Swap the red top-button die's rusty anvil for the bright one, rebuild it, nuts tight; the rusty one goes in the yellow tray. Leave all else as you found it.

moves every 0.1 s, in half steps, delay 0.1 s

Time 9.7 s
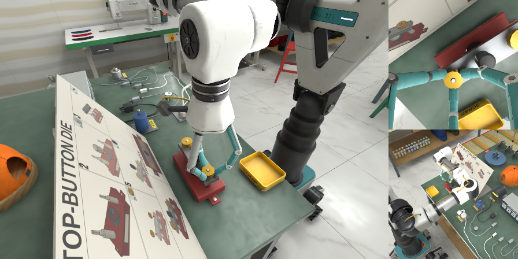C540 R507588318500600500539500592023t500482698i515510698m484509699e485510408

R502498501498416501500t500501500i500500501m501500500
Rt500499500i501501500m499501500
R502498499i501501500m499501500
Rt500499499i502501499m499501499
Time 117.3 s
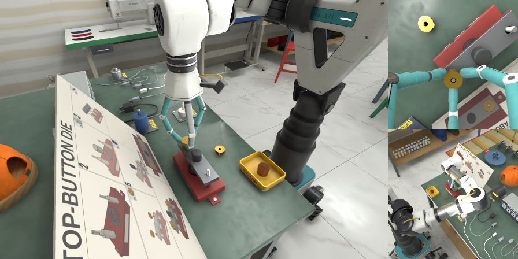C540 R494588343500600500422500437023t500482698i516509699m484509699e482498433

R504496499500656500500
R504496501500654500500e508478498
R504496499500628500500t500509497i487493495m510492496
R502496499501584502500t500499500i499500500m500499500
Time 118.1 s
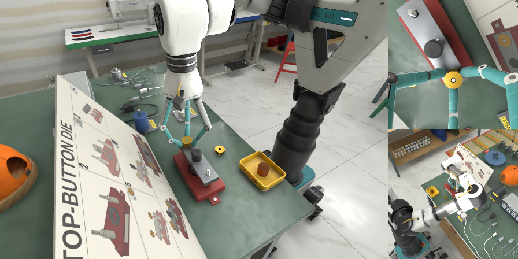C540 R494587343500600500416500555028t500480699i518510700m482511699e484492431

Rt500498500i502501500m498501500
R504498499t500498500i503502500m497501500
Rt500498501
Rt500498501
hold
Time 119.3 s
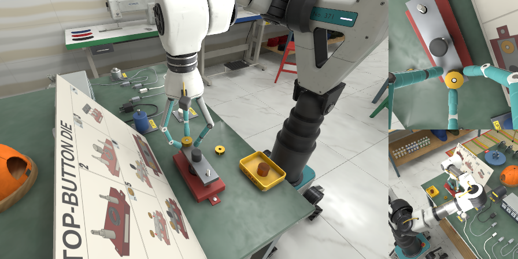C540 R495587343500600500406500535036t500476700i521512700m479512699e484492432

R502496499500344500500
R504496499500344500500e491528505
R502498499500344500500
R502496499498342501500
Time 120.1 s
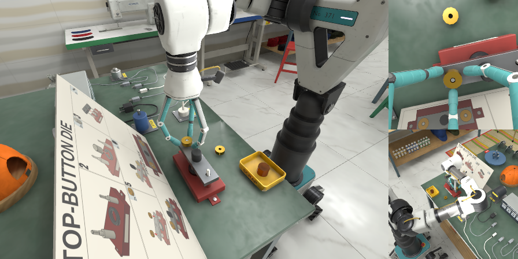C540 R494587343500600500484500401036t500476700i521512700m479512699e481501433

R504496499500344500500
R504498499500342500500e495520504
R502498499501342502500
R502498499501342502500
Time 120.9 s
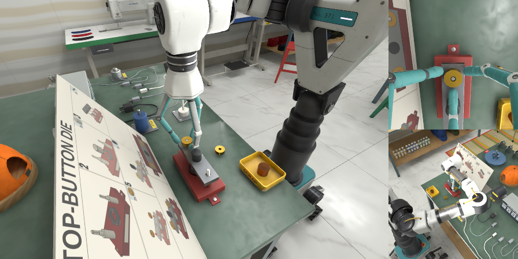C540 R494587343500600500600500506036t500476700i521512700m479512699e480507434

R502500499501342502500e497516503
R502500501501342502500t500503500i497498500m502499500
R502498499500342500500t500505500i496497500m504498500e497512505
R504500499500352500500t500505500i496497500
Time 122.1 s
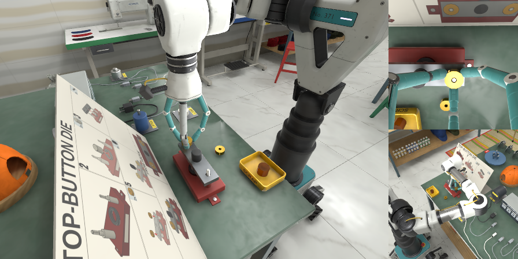C540 R494588343500600500513500599024t500483699i517509699m485510699e479512434

R502498499500656500500e502488499
R502496499500658500500i482493494m512491495
R504496499500658500500t500514496i480491493m515489494e502482501
R504496501500656500500t500516495i478490492m517488493
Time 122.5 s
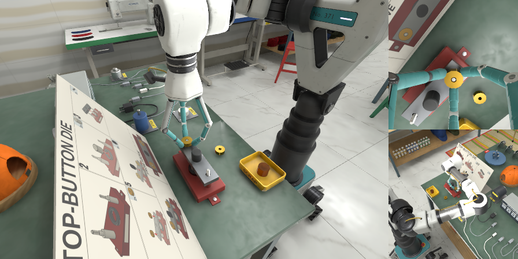C540 R494588343500600500584500554024t500482699i518509699m485509699e479509434

R504496501500656500500t500514496i480491493m515490494
R504498499500656500500t500516495i478490492m518489493e504482499
R504498499500658500500t500518494i477489491m520487492
R504496499500658500500m520487491
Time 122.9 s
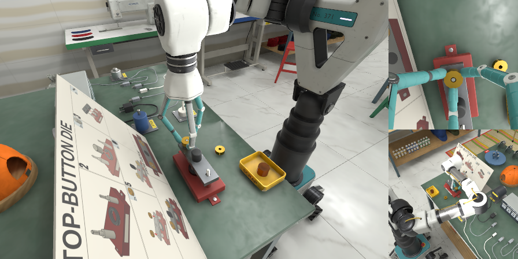C540 R494588343500600500591500458024t500482699i517509699m485509699e480505434

R506496498500658500500e504482499
R504498499500656500500
R504496499500656500500
R504496499500658500500e504482501
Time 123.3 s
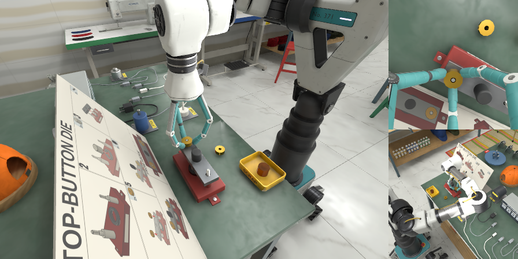C540 R494588343500600500534500406023t500482699i516509699m484508699e481503433

R504496499499658498500
R506496498500658500500e505478503
R504498499500656500500
R503498497500656500500i479487491m522488491e506476500
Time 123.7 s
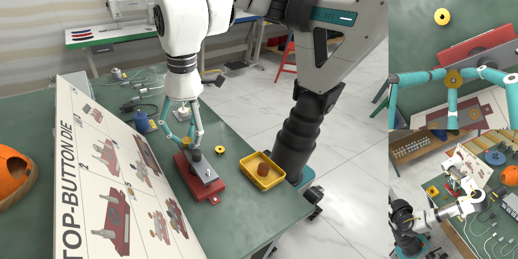C540 R494588343500600500448500415023t500482699i515510699m484508699e482500433

R503496497498658501500
R504496499498658501500
R503496497500654500500e506478498
R503496497500644500500t500513496i484490494m517490494
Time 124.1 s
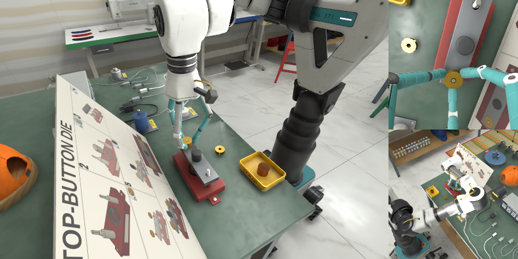C540 R494588343500600500401500488023t500483698i516509699m484509699e483496432

R503496497500606500500t500504499i494497498m505496498
R504498499500562500500t500499500i501500500m499500500
Rt500498500i501500500m499500500
Rt500498500i501500500m499500500
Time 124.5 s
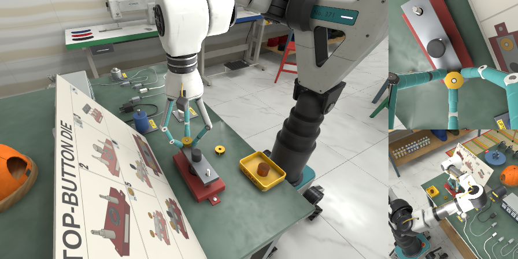C540 R495588343500600500414500551026t500482699i517510699m483510699e484493432

Rt500497500i501501500m498500500
Rt500497500i502501500m498500500
hold
Rt500499500i502501500m499501500
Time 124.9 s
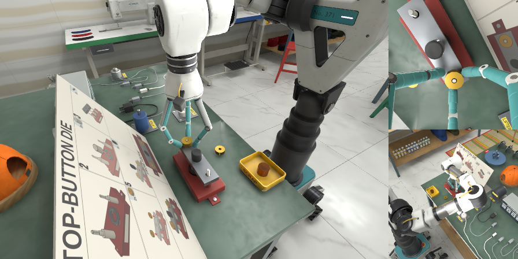C540 R495588343500600500416500554032t500478699i519511699m480511699e484493432

Rt500498501m499501500
Rm499501500
R500498500m499501500
Rt500499500i501500500
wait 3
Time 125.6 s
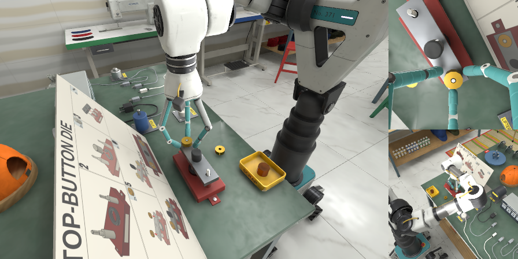C540 R494588343500600500416500554037t500475699i522512699m479512699e484493432

R504496501501450502500e499504504
R504496501501400502500
R502494501500360500500
R502496499500348500500e490530507
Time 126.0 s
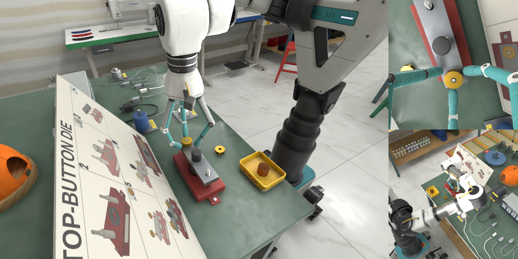C540 R494588343500600500403500525037t500475699i522512699m479512699e484494432

R502496499500346500500
R502496499500344500500e493522504
R504496499500344500500
R502498499500344500500e493520506
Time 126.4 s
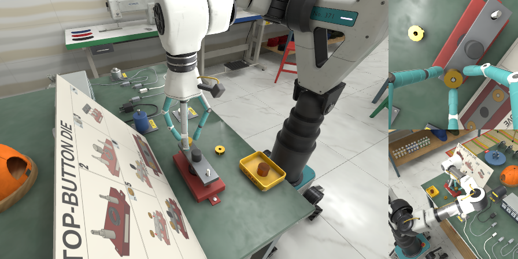C540 R494587343500600500426500432037t500475699i522512699m479512699e482499433

R504498499500344500500
R504498499500342500500
R504498499501342502500e494522502
R502498499501342502500
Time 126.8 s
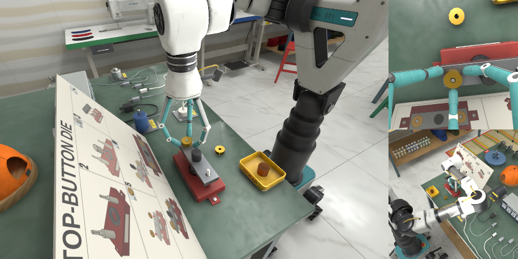C540 R494587343500600500496500400037t500475699i522512699m479512699e481502433

R502498499501344502500
R502498499500344500500e495522504
R502498499500344500500
R502498499500342500500e497516503
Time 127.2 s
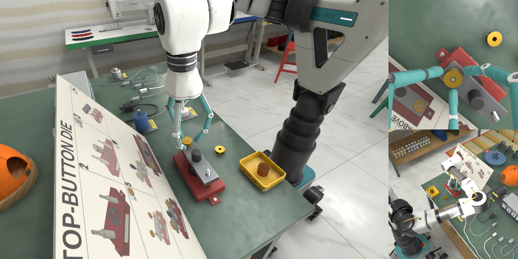C540 R494587343500600500575500434037t500475699i522512699m479512699e480505434

R504498499501342502500
R502498499501342502500
R504500501500344500500e497518503
R502498499500344500500
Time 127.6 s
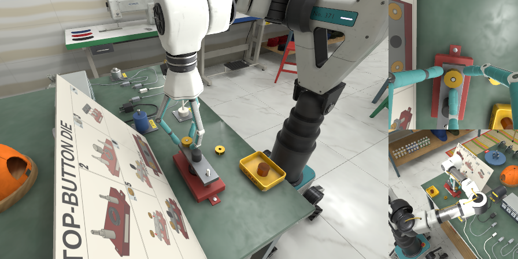C540 R494587343500600500596500529037t500475699i522512699m479512699e480509434

R502498499500344500500
R504500499501342502500t500503500i498499500m502499500e497518503
R504500499500342500500t500505500i496498500m504498500
R504500499500352500500t500505500i496498500e497512505
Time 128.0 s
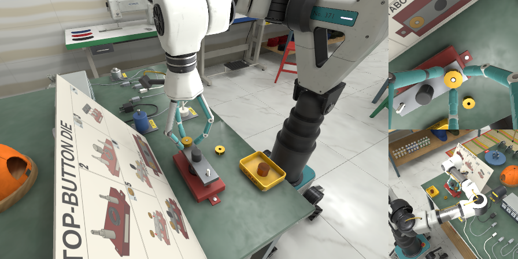C540 R494587343500600500547500588034t500477699i521512699m480512699e479511434

R504500501500396500500t500505500i496498500m504498500
Rt500504499i495498499m504497499
R502498499500480500500t500511496i487492495m513492495
R502498499500500500500t500517493i479487491m522488491
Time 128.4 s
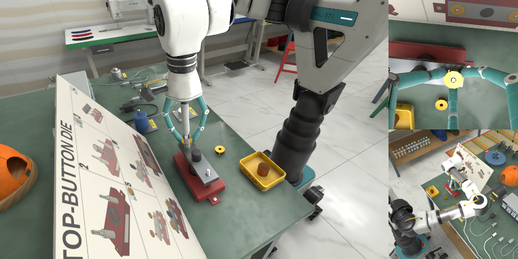C540 R494588343500600500493500600026t500481699i517511699m483509699e479512434

R502498499500546500500t500519493i478486490m523488490
R504496501500596500500t500518494m523488491e501494502
R502496501500634500500i478486491
R502496501500650500500i477487491m521486491e501488504
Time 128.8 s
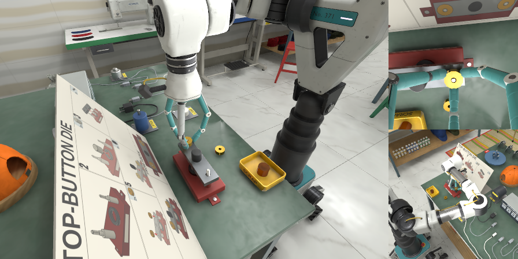C540 R494588343500600500523500597023t500482698i517509699m485510698e479512434

R502496501500656500500i477488491
R502496501500658500500e502484501
R502496499500658500500
R502496501500656500500e504482499
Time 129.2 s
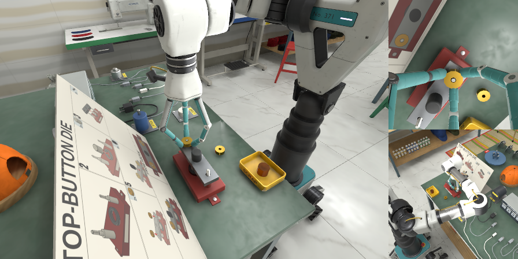C540 R494588343500600500590500544023t500482698i516509699m485510698e479510434

R504496501500656500500
R504496501500656500500
R504496501500658500500e502484501
R504496499502658499500
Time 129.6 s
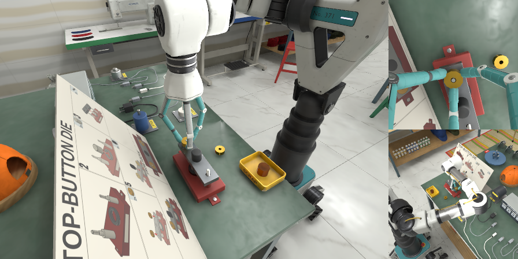C540 R494588343500600499585500448023t500482698i516509699m485510698e480507434

R504496499502658499500e505480494
R504496499500658500500
R504496501500656500500e504480501
R504496501500656500500
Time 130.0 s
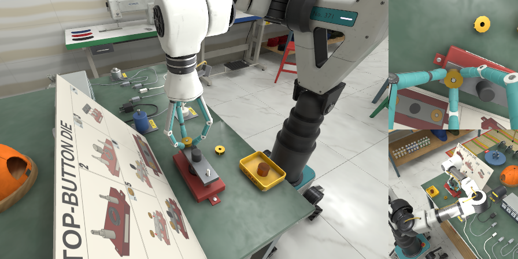C540 R494588343500600500523500403023t500482698i516509699m485510698e481504433

R504496499500656500500e504480501
R504496499500658500500i477488491m520485491
R504496499500658500500e505478503
R504496499500658500500
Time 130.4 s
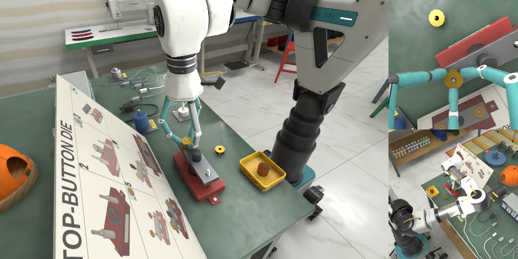C540 R494588344500600500430500428023t500482698i516509699m485509698e482500433

R504496499500658500500e506476500
R504496499500656500500
R504496499500654500500
R502496499500644500500t500513496i483490494m516489494e505478496
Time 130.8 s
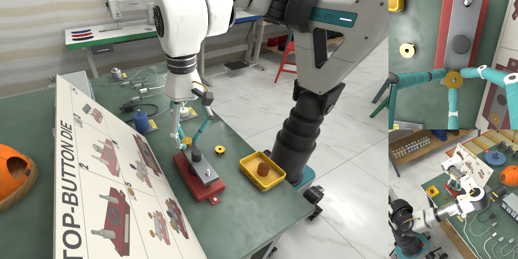C540 R494588343500600500400500509023t500482698i516510699m484509698e483496433

R502496499501606502500t500504499i494497498m506496498
R502496499501562502500t500499500i500501500m499500500
Rt500499500i501501500m499500500
R502498499t500498500i501501500m499500500
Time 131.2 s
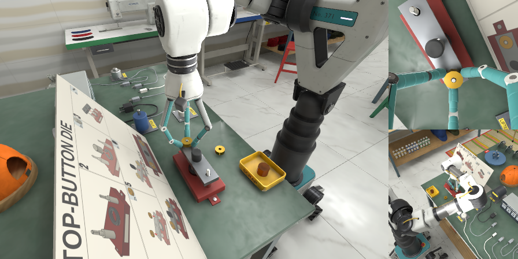C540 R494588343500600500416500554027t500480699i518510699m483510699e484493432

Rt500498500i502501500m498501500
Rt500498500i502501500
hold
Rt500498500i501501500m498501500
R502498499500474500500i501501500m498501500
R502496499500430500500t500498500i502501500
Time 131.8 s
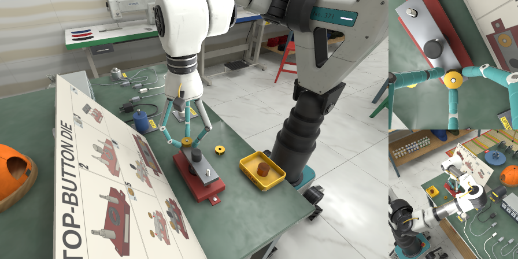C540 R494588343500600500416500554032t500477699i520511699m481512699e484493432

R502496499500386500500m499500500e492524507
R502496499500362500500t500499501
R504496499500354500500e492524507
R504496501500352500500
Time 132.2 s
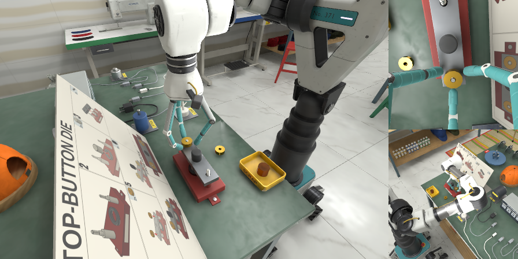C540 R494588343500600500400500506036t500475699i522512699m479512699e483496433

R504498499500352500500e493522504
R502496499500350500500
R502496499500350500500e495518504
R502498499500350500500
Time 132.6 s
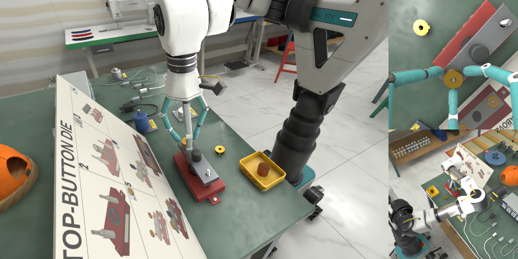C540 R494588343500600500429500429037t500475700i522512699m479512699e482500433

R502498499501352502500
R504498499501352502500e494524502
R504498499501352502500
R502498499500350500500e496518501
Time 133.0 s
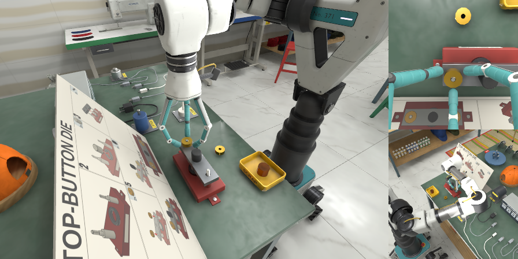C540 R494587343500600500507500400037t500475700i522512699m479512699e481503434

R502498501500350500500
R502498499500350500500e497514503
R504498499501352502500
R504498499501352502500
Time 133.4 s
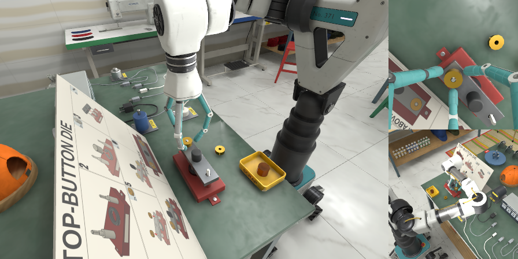C540 R494588343500600500580500440037t500475700i522512699m479512699e480506434

R504498501501352502500e497516503
R502498499500350500500
R502496499500350500500
R502498499500350500500e497518503
